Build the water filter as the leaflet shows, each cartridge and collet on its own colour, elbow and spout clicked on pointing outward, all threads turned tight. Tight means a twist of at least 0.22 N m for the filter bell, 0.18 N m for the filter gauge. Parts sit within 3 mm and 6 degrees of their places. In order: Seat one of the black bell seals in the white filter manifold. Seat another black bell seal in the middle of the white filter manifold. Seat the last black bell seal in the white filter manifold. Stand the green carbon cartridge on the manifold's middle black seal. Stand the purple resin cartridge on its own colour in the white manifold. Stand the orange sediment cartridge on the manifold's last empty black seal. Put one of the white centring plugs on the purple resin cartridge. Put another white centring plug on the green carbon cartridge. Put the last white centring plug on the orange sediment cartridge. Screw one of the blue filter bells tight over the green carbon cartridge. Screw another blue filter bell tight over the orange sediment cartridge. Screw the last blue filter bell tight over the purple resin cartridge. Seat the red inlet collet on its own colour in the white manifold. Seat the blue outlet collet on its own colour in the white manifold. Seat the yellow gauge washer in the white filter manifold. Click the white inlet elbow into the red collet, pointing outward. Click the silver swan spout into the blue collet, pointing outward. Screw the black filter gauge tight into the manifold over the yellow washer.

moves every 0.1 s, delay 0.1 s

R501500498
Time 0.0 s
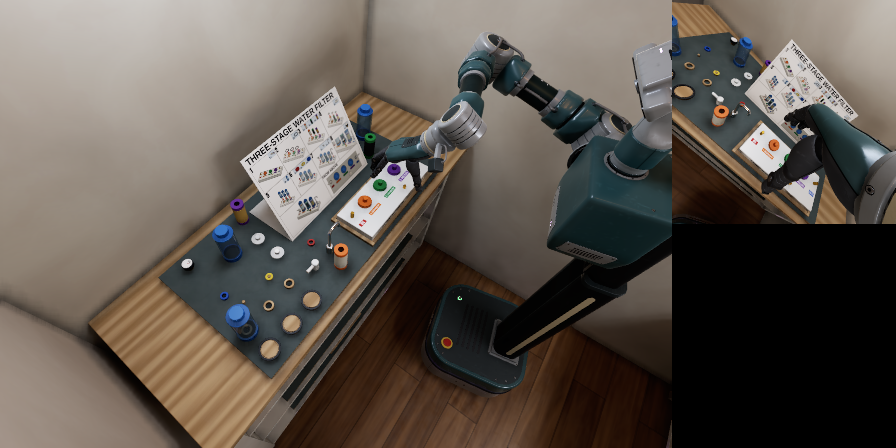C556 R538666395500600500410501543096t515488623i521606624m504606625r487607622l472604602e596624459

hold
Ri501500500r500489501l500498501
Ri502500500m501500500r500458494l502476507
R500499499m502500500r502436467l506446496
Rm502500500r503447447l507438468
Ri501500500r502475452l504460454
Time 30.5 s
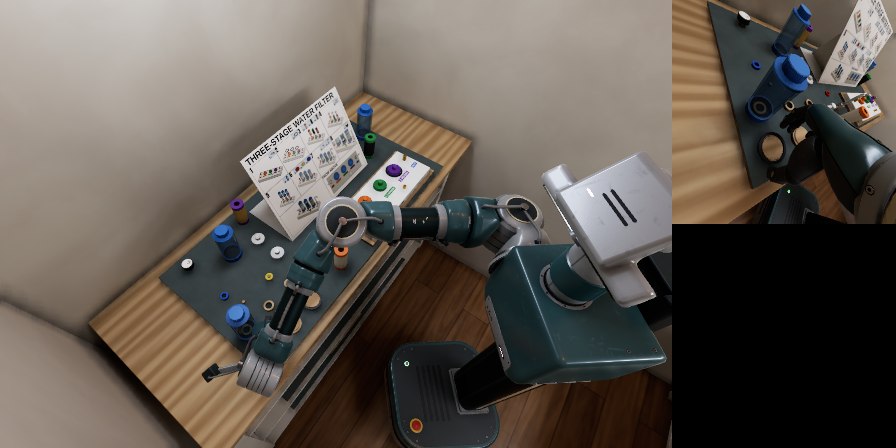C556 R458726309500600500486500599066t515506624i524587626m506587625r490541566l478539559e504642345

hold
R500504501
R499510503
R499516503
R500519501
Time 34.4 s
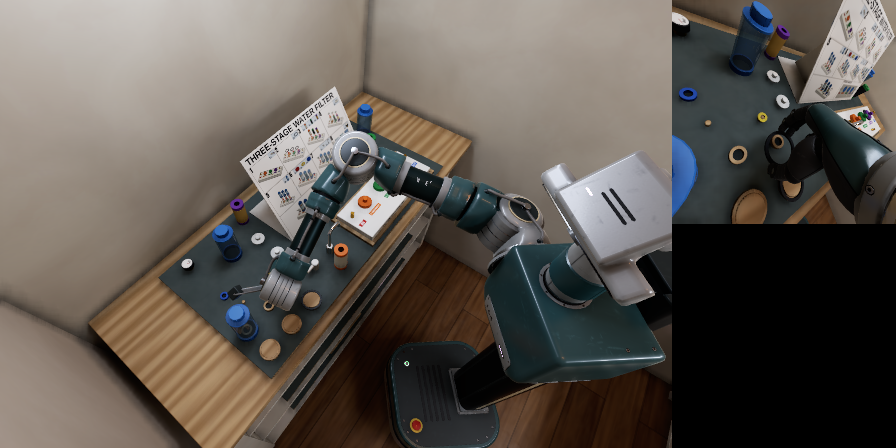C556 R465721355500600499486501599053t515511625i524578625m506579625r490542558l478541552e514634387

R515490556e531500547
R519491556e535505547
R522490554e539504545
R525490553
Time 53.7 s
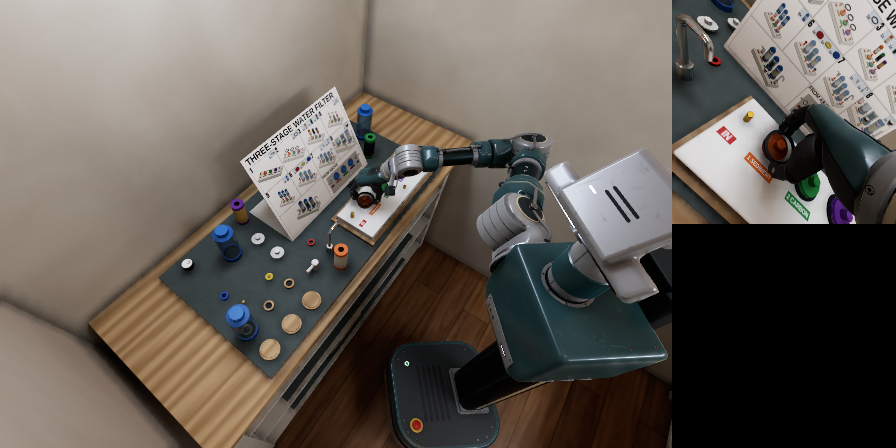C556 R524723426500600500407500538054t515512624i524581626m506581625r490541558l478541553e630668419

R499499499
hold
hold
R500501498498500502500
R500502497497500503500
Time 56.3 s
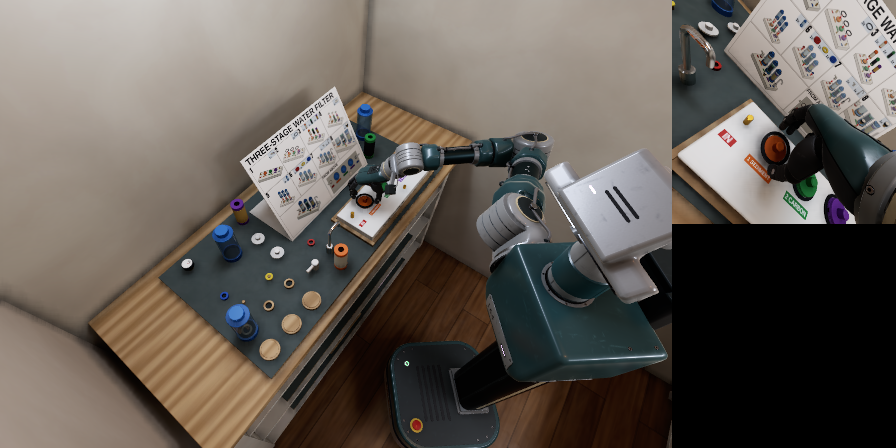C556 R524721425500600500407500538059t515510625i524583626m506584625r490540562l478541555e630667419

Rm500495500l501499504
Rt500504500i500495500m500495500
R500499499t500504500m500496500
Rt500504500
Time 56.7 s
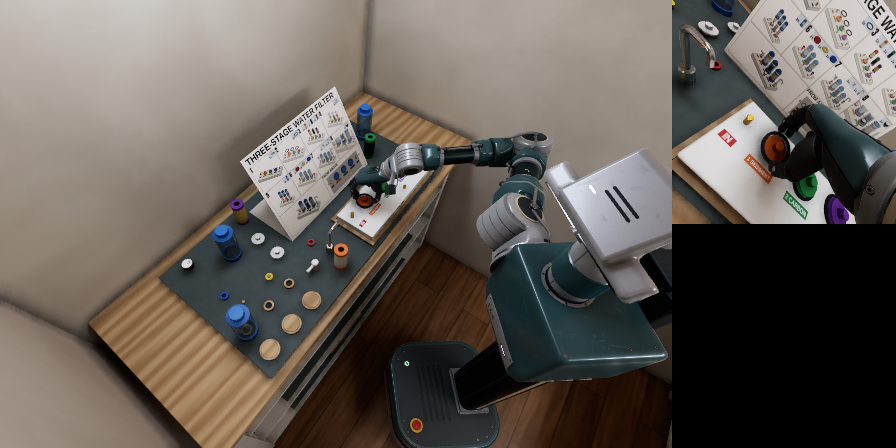C556 R524721425500600500407500538047t515515625i524577626m506577625r490541566l479539560e630667419

Rt500503499i500497499m500498499r500500499
Rt500501500i500499500m500499500
hold
Ri500501500
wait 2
R499503499r500500501
R499506499
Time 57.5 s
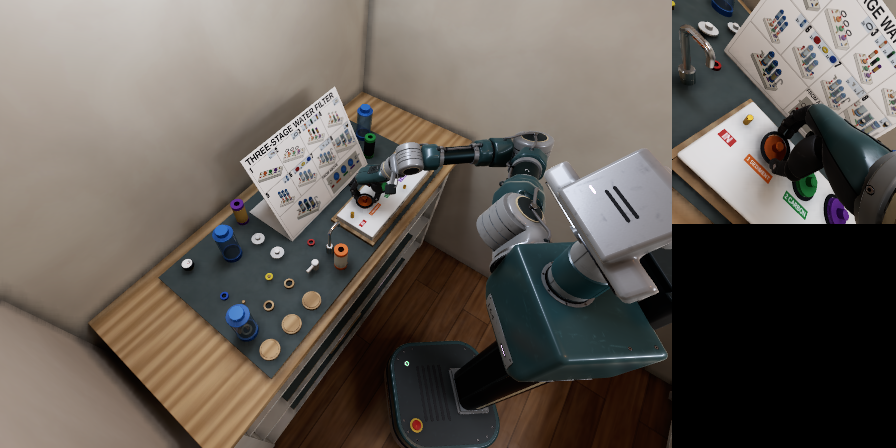C556 R524721425500600500407500538041t515518625i524575625m506575625r490540566l479539560e630667420

R500509498e499504499
R501509498e500505498
R502512498t500501500
R502514499m500501501
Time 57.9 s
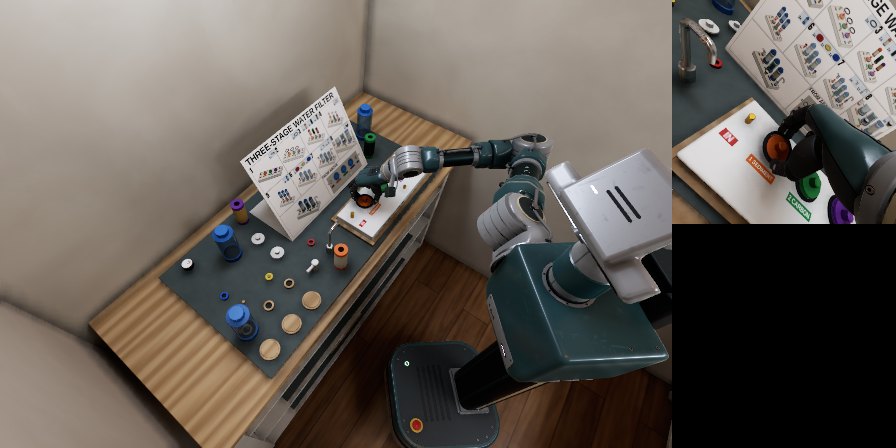C556 R524723425499600500407499537041t515518624i524575625m506574625r490540566l479539560e630668419

R501514499
R501513499
R502512499m500502502
R502511499t501502500
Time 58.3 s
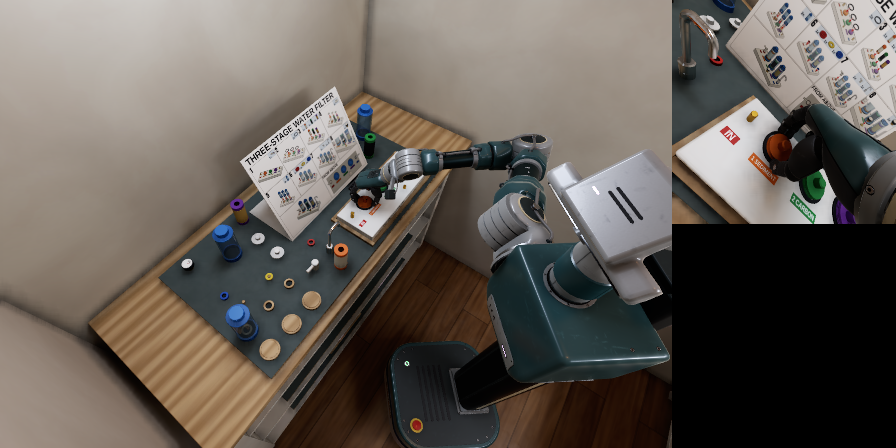C556 R524725425498600501407498537042t514517624i524575625m506574624r490540566l479539560e629668419

hold
Rt501506499i500498500m500500501r500500499l500500499
Rt501511499i499496500m500497501r500500497l500500497
Rt501513498i499495499m500496500l501500497
Rr500500497
Rr500500497l501501497
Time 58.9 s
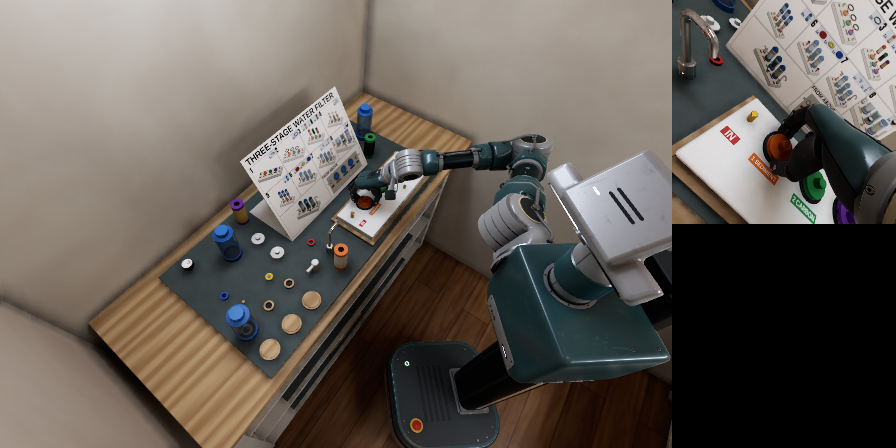C556 R524725425498600501407498537041t514518624i524575625m506574624r490540564l479539557e629668419

hold
Rr500500497
Rr500500497l500500498
hold
Rr500501497l500500498
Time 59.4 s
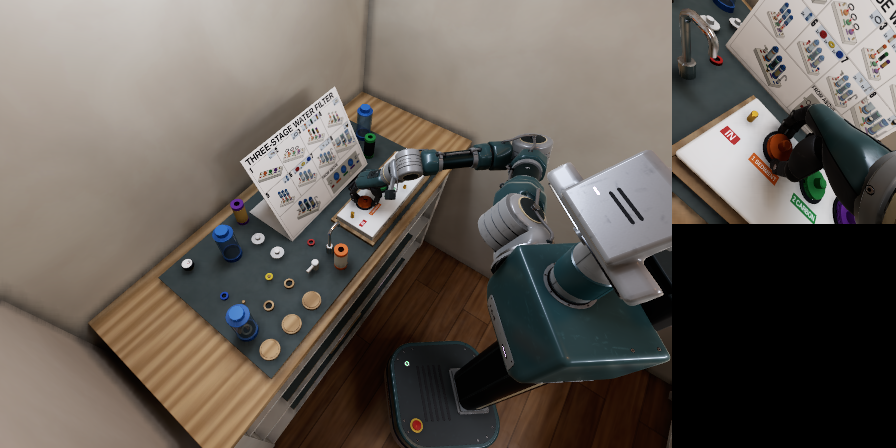C556 R524725425498600501407498537041t514518624i524575625m506574623r491540560l479540554e629668419

hold
hold
Rr499501498l500501499
hold
hold
hold
Rr500501499l500501499
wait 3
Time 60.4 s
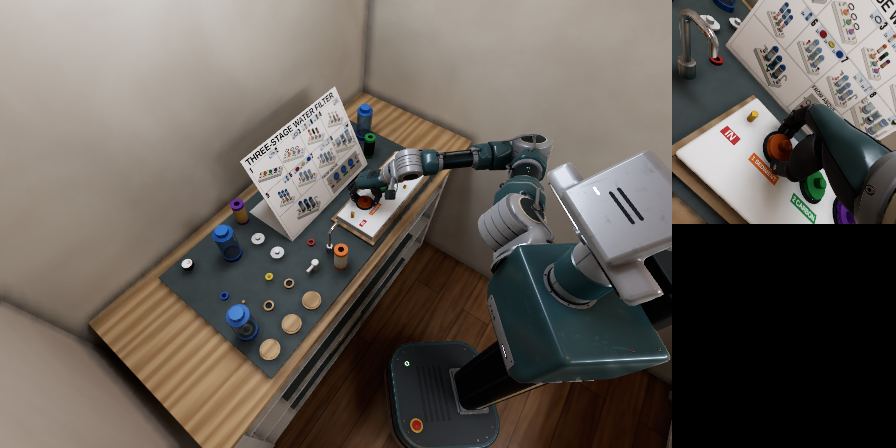C556 R524725425498600501407498537041t514518624i523575625m506574623r490543556l478542551e629668419

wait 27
R502501499
R502491500t501509499i500496500m500497501e502499499
R502476503499502499500t500502500i500498500m500498500e502498499
R502464509500504500500t499498500i500501500m500500499
R503467525500509500500t499491500i500506500m500506499r500499502l500499501
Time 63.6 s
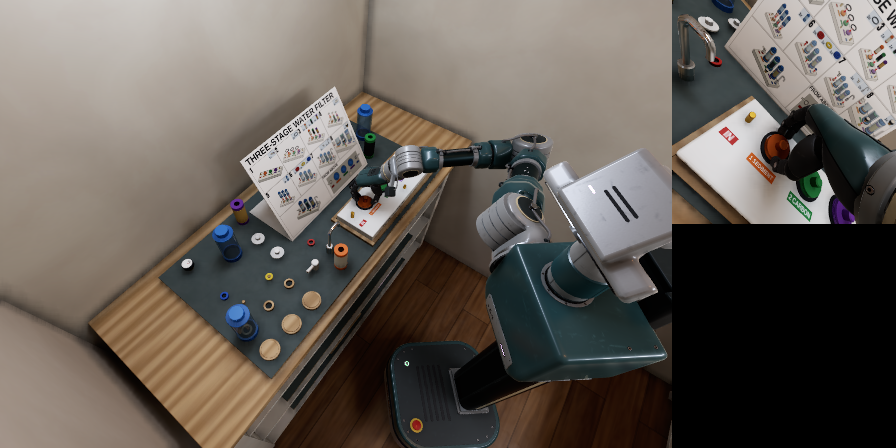C556 R525719426500600500408500539034t515523624i523573625m506573624r490543556l478542551e630667419

R504477541500515500500t500491500i500507500m500506501r500498506l501498505e496496503
R505483553500519499500m500505501r500499505l500498504e493500504
R506484556500520500500r500499503l501498504e490500505
R506484556500520500500r500499505l500499504e490499506
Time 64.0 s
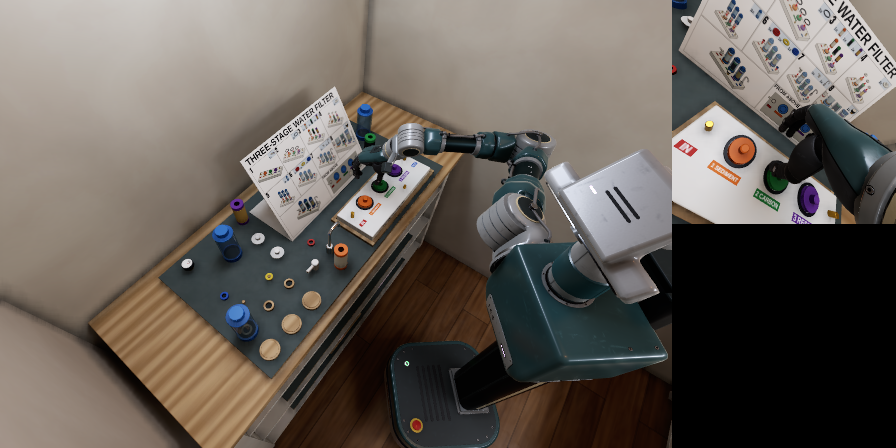C556 R526711440500600500416500554050t514514624i524579625m506579624r490541560l478540554e629666420

R506484556500520500500m501501501e487497508
R506483556501521500500r500500504l500500504e482495510
R505483556501521500500l501500502e480493511
R506485555501520500500r500500501e477492512
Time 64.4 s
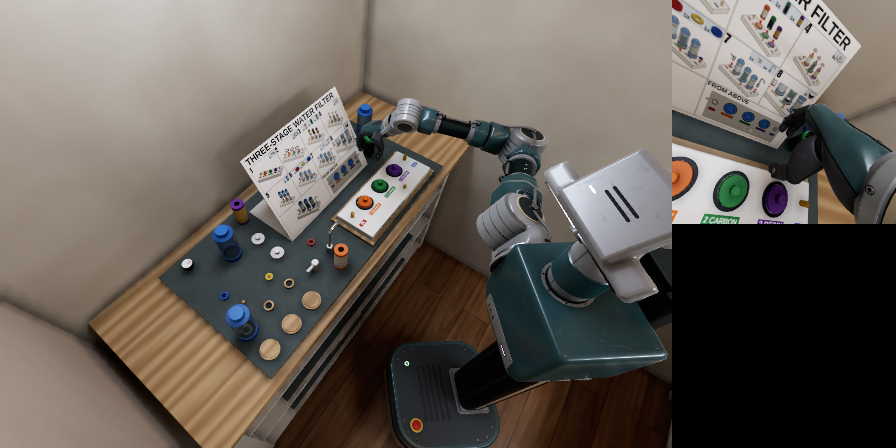C556 R528705463500600499434500575052t515513624i524580625m506580625r490540565l478539558e624665423

R506489553500519500500r500500501e478492511
R505503544500516500500e480494509
R503516532501512500500
R502522517
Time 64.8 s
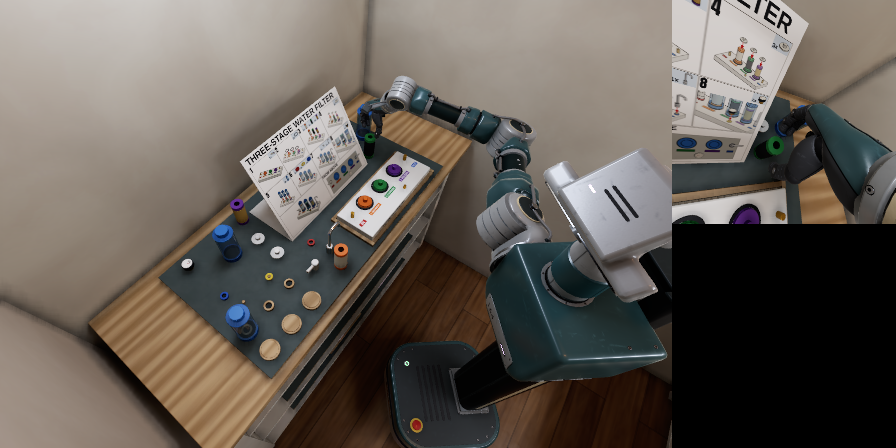C556 R530701484499600499456501590052t515513624i524580625m507581625r490540566l479539560e616662427

R501518505
R500510499501501500500
hold
hold
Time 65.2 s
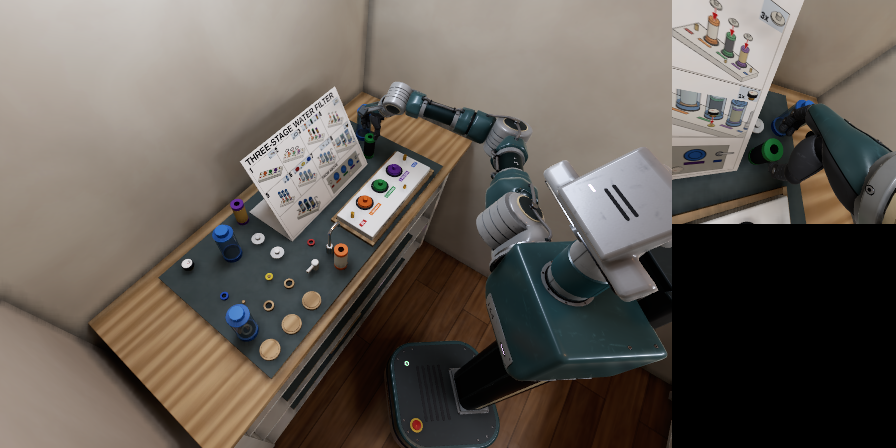C556 R531708489499600500461500592052t515513624i524580625m507581625r490540566l479539560e615662427

hold
hold
R500506499
R500513499
R500520499
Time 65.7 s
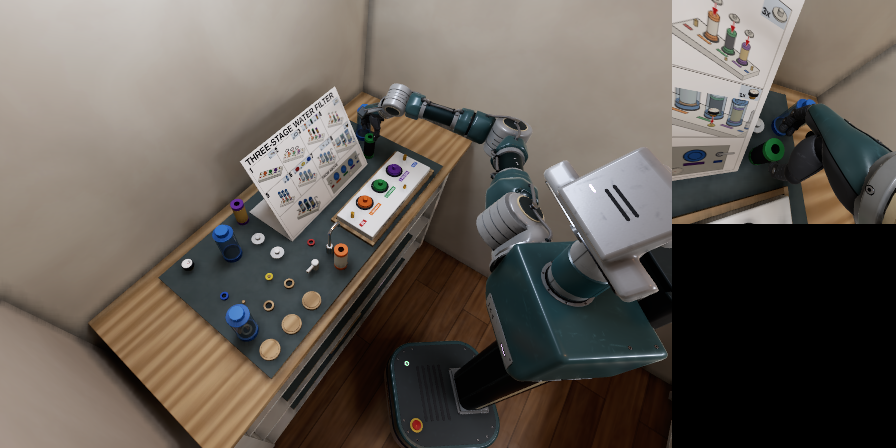C556 R531710489500600500461500592052t515513624i524580625m507581625r490540566l479539560e615662427

R500523499t500503501i500497501m500497500e498503500
R500521499t500505501i500495501m500495500e497505500
R500515498i500495500m500495500
Rt500505500i500494500m500495500
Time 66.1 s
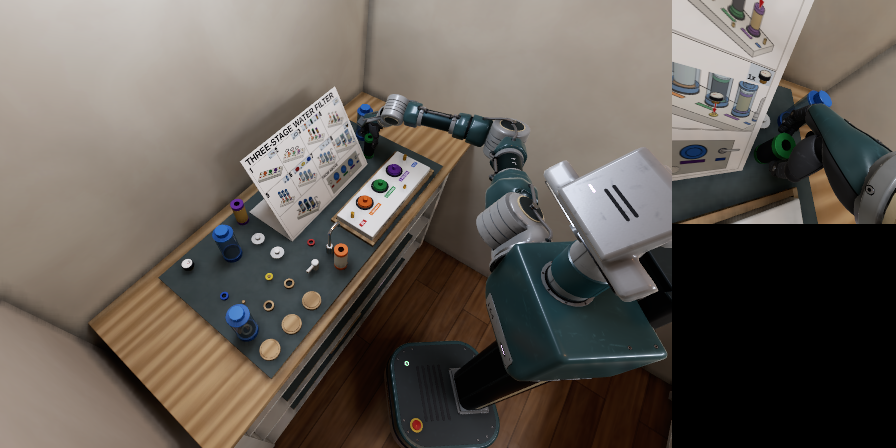C556 R531718489500600500461500592046t515516625i524577626m507577625r490540566l479539560e614663427

R501502499t500505500i500494500m500495500
Rt500505500i500495500m500495500
Rt500505500i500494500m500495500
Rt500500499i500498500m500494500
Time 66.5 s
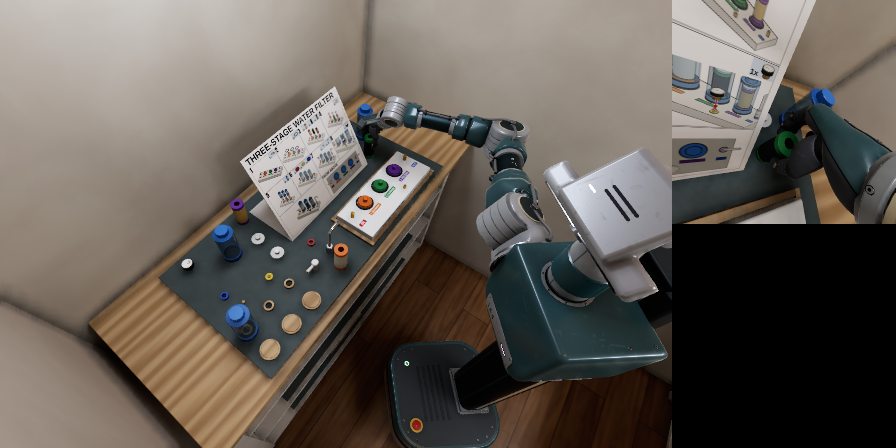C556 R531719489500600500461500592035t515521625i524570626m507571626r490540566l479539560e614663427

Rt501510498i500495499m499496499r500500499l500500499
Rt502520495i499491498m499492497r500500497l500500498
Rt503529492i499488496m499490495l501500497
Ri498488496m500489495r500500497
R500495498t502527492i498486496m500487495r500500497l501500497
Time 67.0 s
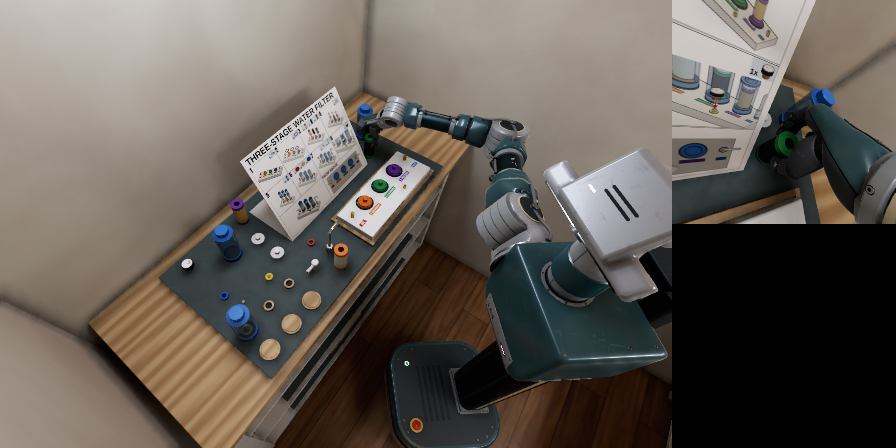C556 R531720489500600500461500592032t515522624i524569626m506570625r490540564l479539558e614663427

R500487498r500500497
R504475494r500500497l500500498
R510463487r500500497l500500498
R519462477
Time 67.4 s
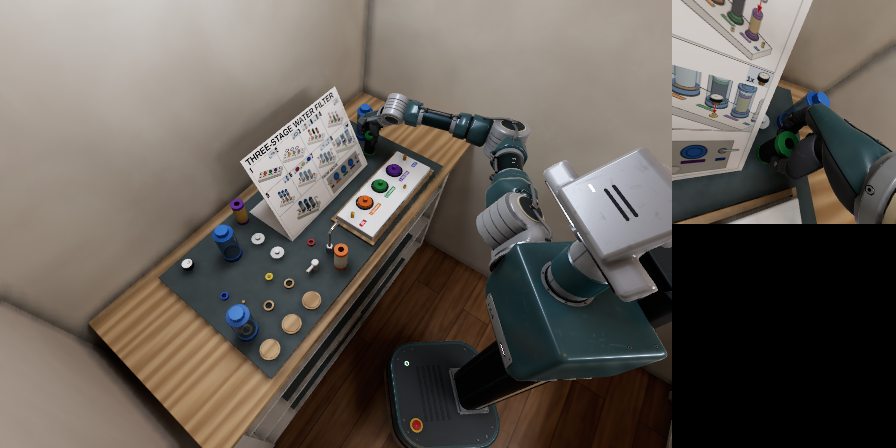C556 R531715489500600500461500592031t515523624i524569625m506570625r490540561l479539555e615663427

R528470467r500501497l500501498e529507486
R531479459e535510481
R527482454e532508481
R517483450r499501499l500501499e523504485
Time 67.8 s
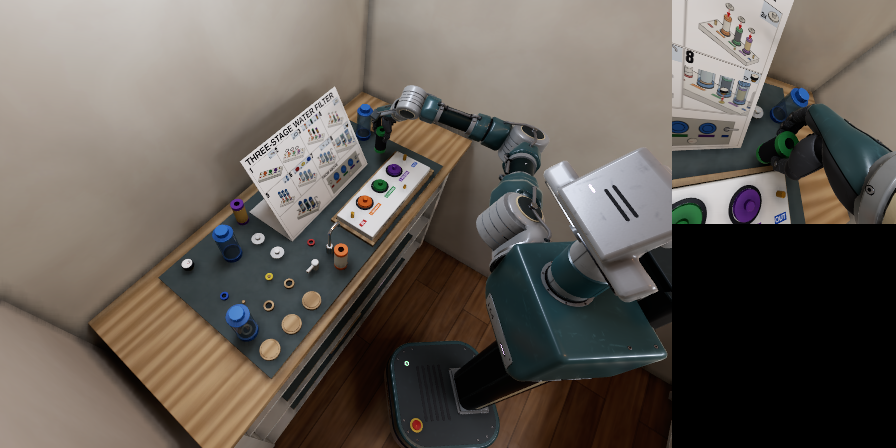C556 R541703477499600500462499592031t515523624i524568625m506570625r490541557l479540552e627665421

R504483447e512501492
R491485447499499499500e501499500
R482488448r500502499l500501499e491497507
R480498456e486496509
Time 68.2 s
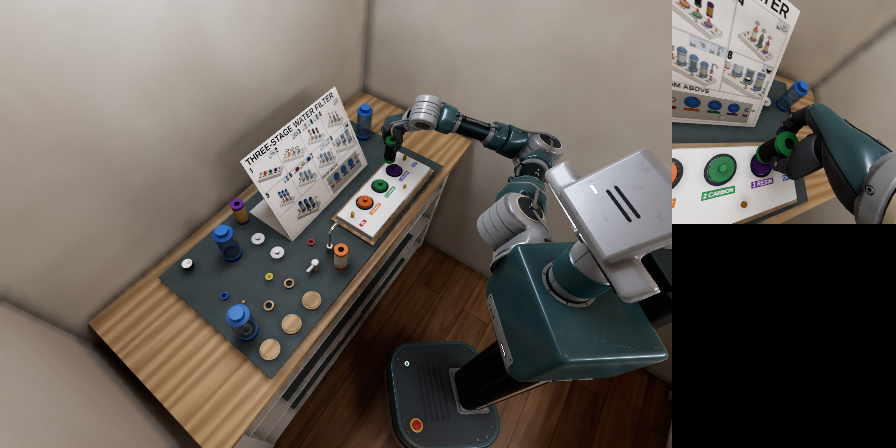C556 R544696457499600501461499592031t515523624i524568625m506570625r490541557l478541552e634666417

R484512467e490498506
R490521479
R495520490
R498514496
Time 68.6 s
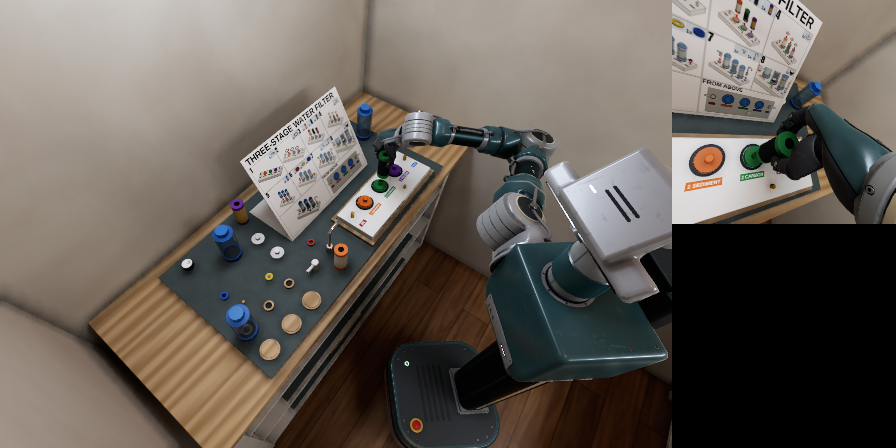C556 R538699444500600500461500592031t515523624i524568625m506570625r490543556l478542551e630665420

hold
hold
hold
hold
hold
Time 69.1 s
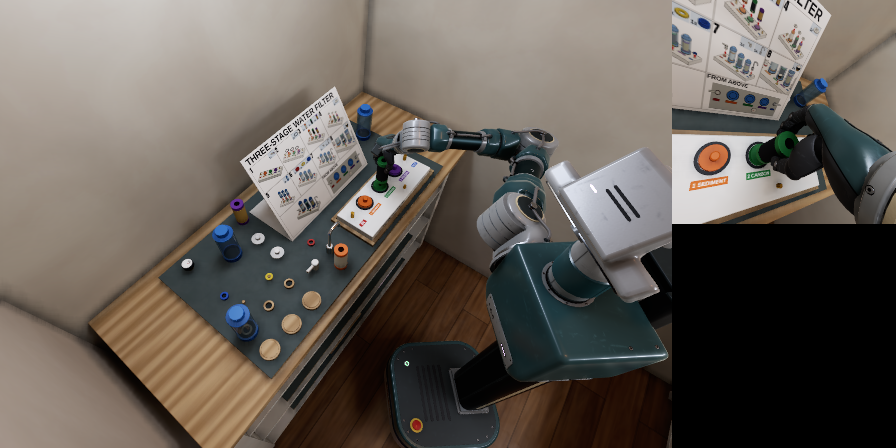C556 R538702443500600500461500592031t515523624i524568625m506570625r490543556l478542551e630665420

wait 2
R500503499500500501500
R500507500500500502500
R500511500
R500511500
R500510499
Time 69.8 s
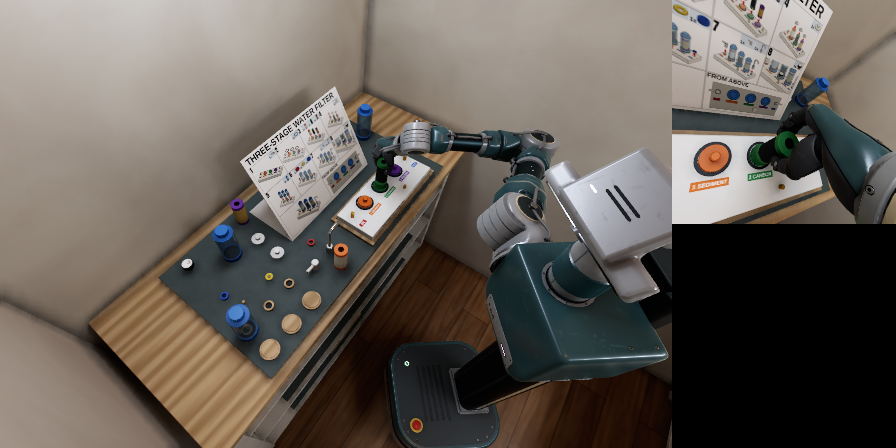C556 R538705443498600500461500592031t515523624i524568625m506570625r490543556l478542551e631665419

R500508499
hold
hold
hold
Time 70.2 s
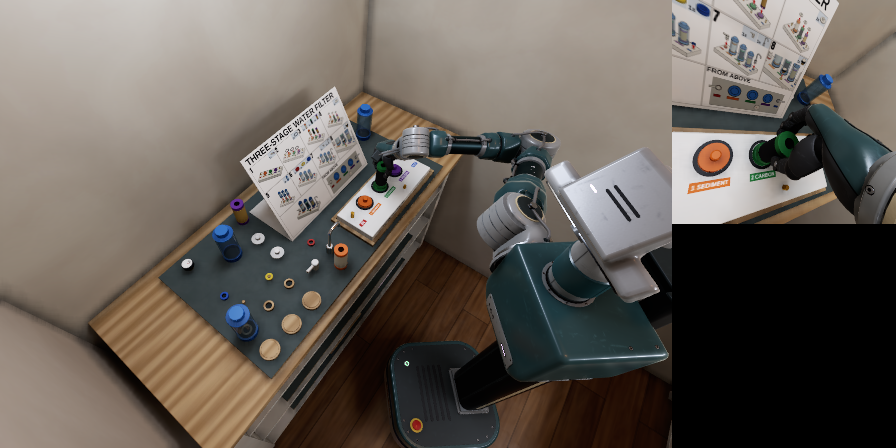C556 R538708443498600500461500592031t515523624i524568625m506570625r490543556l478542551e632665419

hold
R500500499
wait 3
R500500498500501500500t501514497i499493498m500494498
R500499498501502500500t499500500i500499500m500499500e498505500
Rt500499500i500501500m500501500e498505500
R499500499500501500500t500498500i500502500m500501500
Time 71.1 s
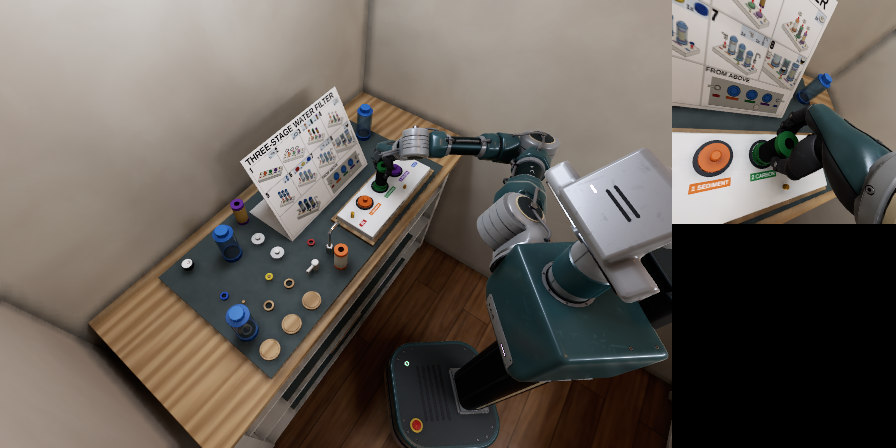C556 R538708443498600500462499593034t514521624i524569625m506571625r490543556l478542551e632666419

Ri500502500m500502500
Rt500498500i500503500m500503500
R500499499t501494500i500507500m500507500r500499504l500499503
Rm500506500
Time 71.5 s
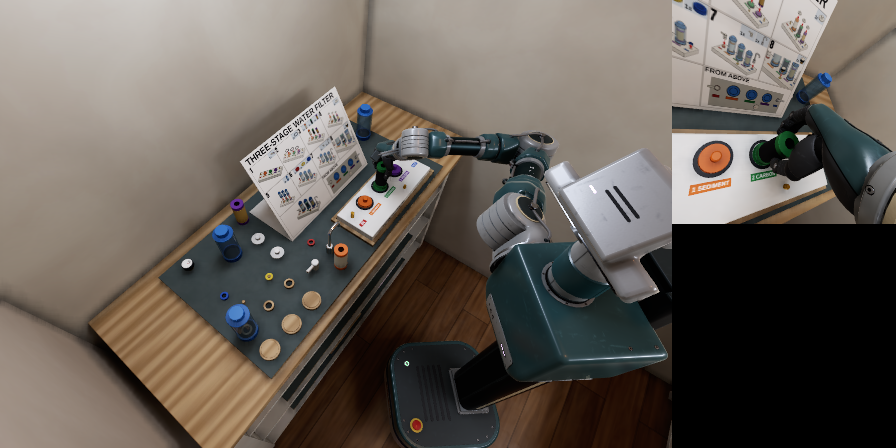C556 R538709443498600500463500593038t514519624i524572625m506574625r490543556l478542551e631666419

Rt501497500r500498507l501498506
Rm500501500l500499504
R500495499r500500503l500500503
R500486499r500500502l500500502
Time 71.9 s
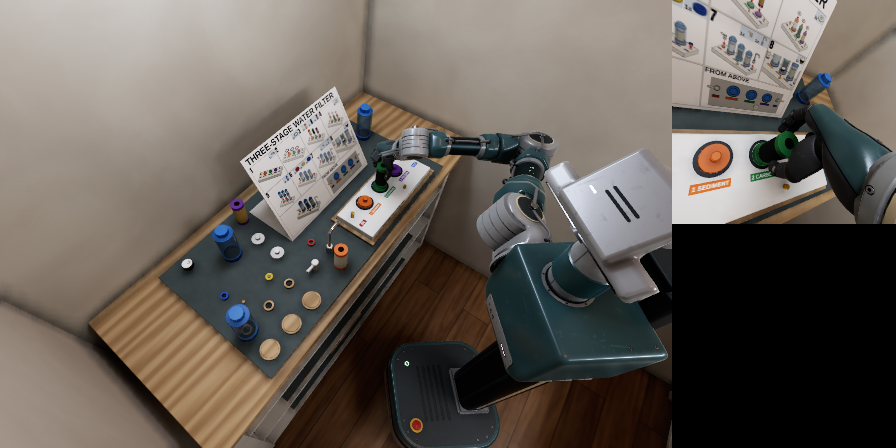C556 R538708443498600500463499593048t515515624i524578625m506579625r490541563l478540557e631666419

R498472498t500498500i500502500m500502500r500500502
R495458497
R485454492501498499500i500502500r500500502l501500501e478493514
R470460485501495498500r500499501
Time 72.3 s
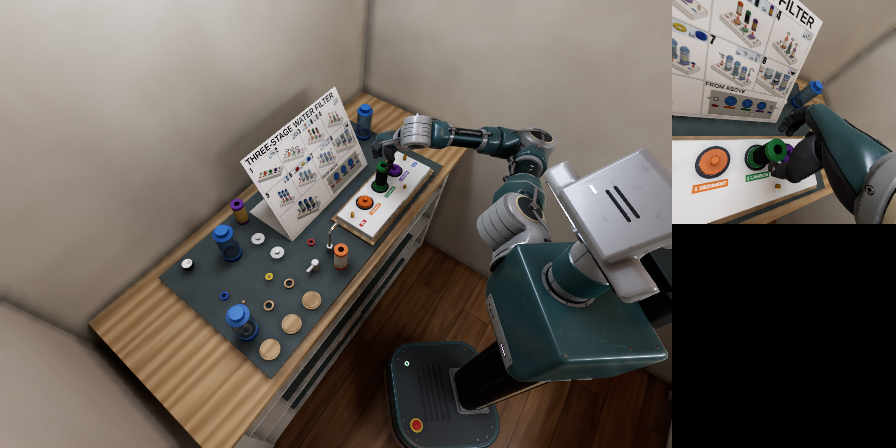C556 R537696443498600500463499593051t515514624i524579625m507580625r490541565l478540558e630665420

R456470480501493497500
R450479477501493496500l500499501
R448483475502493496500
R448485474502493497500
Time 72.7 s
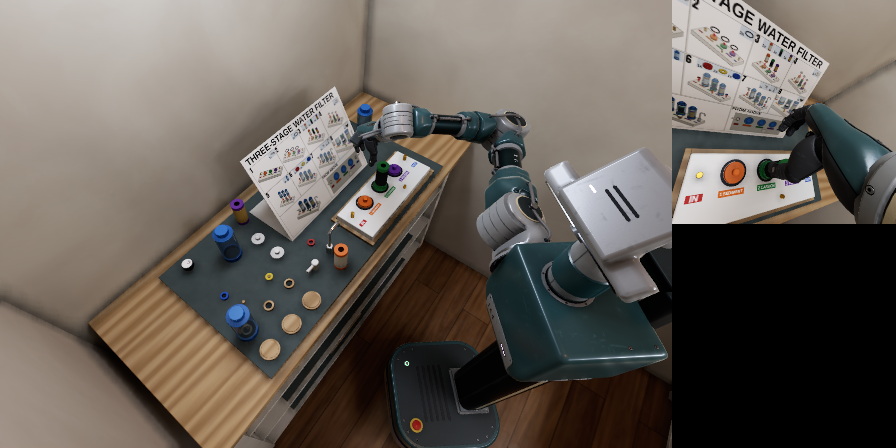C556 R520685435502600502455500589052t515513624i524580625m507580625r490540566l479539559e612658429

R448485475502493497500
R448485476502493497500
R448485475502492497500
R448484475502492498500
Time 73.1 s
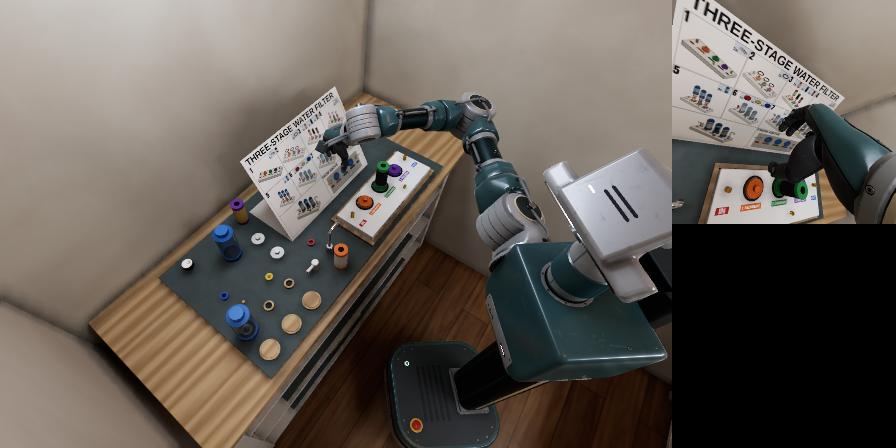C556 R499679426507600505446500584052t515513624i524580625m507580625r490540566l479539560e588648433

R449484475502492498500
R450484475502493498500e448479487
R450485475502493498500
R449484476502493498500
